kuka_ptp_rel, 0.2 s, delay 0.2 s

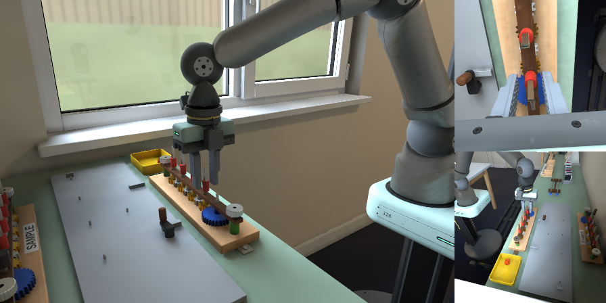R joints 4 33 -20 85 12 64 64, 586 -167 883, 0 0 -100, -100 -1 0, 28. Torso joints 386. Camera 863 333 1143, -52 -79 -33, -84 55 0

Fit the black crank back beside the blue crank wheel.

PTP_REL {A1 0.17, A2 0.92, A3 0.22, A4 -4.48, A5 0.34, A6 3.87, A7 0.71}
